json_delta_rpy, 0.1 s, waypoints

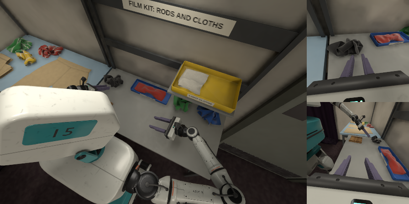R 368 -117 138, 4 91 -42, 100 -4 -1, 55. L 505 371 59, 74 -32 -59, -21 -95 25, 28. Base. Camera 77 -259 973, 44 22 -87, 43 -90 -1

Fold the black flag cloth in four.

{"right": {"position": {"x": 0.0, "y": 0.4, "z": -1.6}, "rotation": {"roll": 0.1, "pitch": 0.0, "yaw": 0.0}}, "left": {"position": {"x": 1.9, "y": 0.4, "z": -1.4}, "rotation": {"roll": -0.1, "pitch": -0.1, "yaw": 0.2}}, "base": {"forward": -0.1, "left": 0.0, "turn_left": 0.0}}
